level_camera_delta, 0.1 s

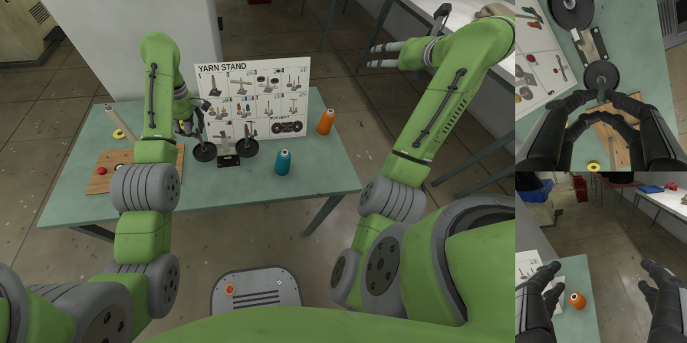R 394 306 572, 7 53 84, 100 1 -9, 116, tips 18 -66 147, 18 66 147, -18 66 146, -18 -66 147. L -216 491 465, 1 100 0, -27 0 -96, 6, tips 18 11 145, 18 -11 146, -18 -5 143, -18 5 143. Base. Camera 653, 0 85 53, 100 0 0

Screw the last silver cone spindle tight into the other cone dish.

R500500500500500500501t500500500i500500500m500499500r500500500 L505500507500559500494t500481490i499527485m500520489r500480489 B500500500
